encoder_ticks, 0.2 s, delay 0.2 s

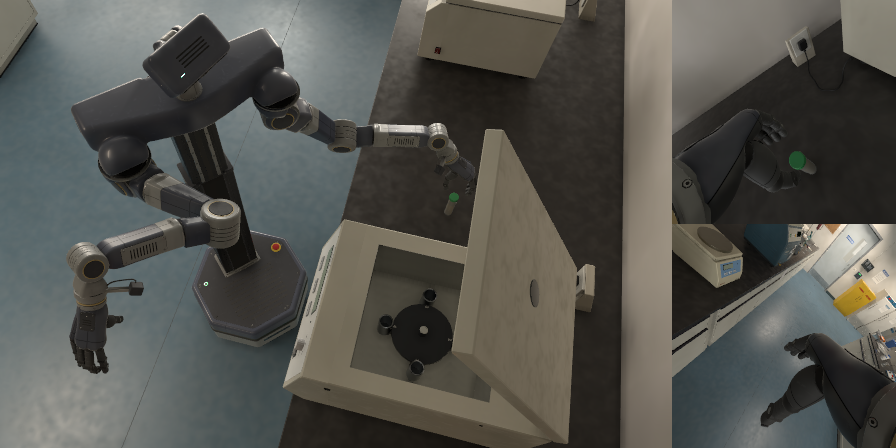R joints -22 100 65 102 -80 -85 -42, 451 -425 1379, 0 0 -100, 77 -64 0, 96, tips 15 -12 123, 21 106 124, 4 106 125, -13 107 122, -28 104 102. L joints 77 44 -26 48 35 -55 -16, 391 705 1020, 10 -10 -99, -71 -71 0, 57, tips 15 -11 124, 21 -83 125, 4 -83 125, -12 -84 122, -27 -83 111. Torso joints 816. Camera 993 -171 2638, -38 25 -89, 52 86 2
1803,3184,2787,3209,1136,1084,1571,96,15,-12,123,21,106,124,4,106,125,-13,107,122,-28,104,102,2927,2549,1754,2598,2447,1418,1865,57,15,-11,124,21,-83,125,4,-83,125,-12,-84,122,-27,-83,111,816

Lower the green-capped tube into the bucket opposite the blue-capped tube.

1803,3185,2787,3209,1136,1084,1571,96,15,-12,123,21,106,124,4,106,125,-13,107,122,-28,104,102,2902,2546,1769,2490,2478,1510,1801,57,15,-11,124,21,-83,125,4,-83,125,-12,-83,122,-28,-86,110,816
